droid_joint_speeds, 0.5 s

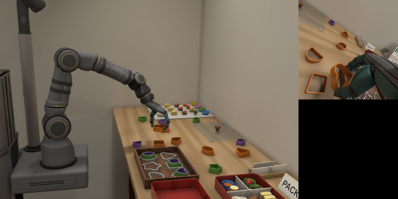R joints -12 5 3 112 -41 47 77, 488 35 110, 0 1 -100, 79 -62 0, 49, tips 13 7 105, 18 69 105, 4 69 105. Torso joints 478. Base. Camera 198 -1232 547, 18 95 -24, 98 -19 1

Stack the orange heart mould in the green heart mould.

[0.08, 0.13, -0.13, -0.16, -0.01, 0.32, 0.39, 0.57, 0.000, 0.000, 0.000, 0.000, 0.000, 0.000, 0.000, 0.000, 0.000, 0.000, 0.000, 0.000, 0.000]
